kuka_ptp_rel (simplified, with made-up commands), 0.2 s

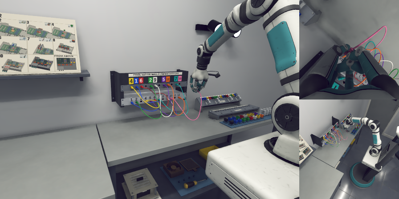R joints 15 23 93 -4 46 -96, 669 -177 1097, 29 -14 -95, 12 99 -11, 6, tips 0 -9 149, -14 4 114, 4 8 146, -8 12 148, 21 7 89. Torso joints 703. Base. Camera -106 509 1308, 88 -40 -27, -41 -91 2

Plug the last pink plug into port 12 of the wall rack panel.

PTP_REL {A1 -0.75, A2 0.78, A3 -2.09, A4 1.26, A5 0.23, A6 -5.08}
GRIP(0.0)
